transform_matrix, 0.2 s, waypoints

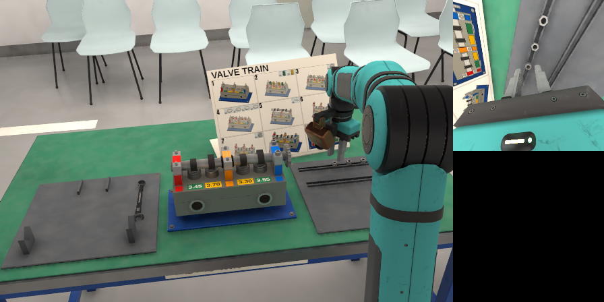R 757 -61 833, 0 0 -100, -80 -59 0, 27. Camera -269 224 1500, 85 3 -53, 0 -100 -5
matrix: 0.594 -0.804 0.000 0.757 -0.804 -0.594 0.000 -0.061 0.000 -0.001 -1.000 0.833; gripper: 0.027

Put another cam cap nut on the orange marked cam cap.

matrix: 0.588 -0.809 -0.001 0.757 -0.809 -0.588 0.000 -0.061 0.000 0.001 -1.000 0.813
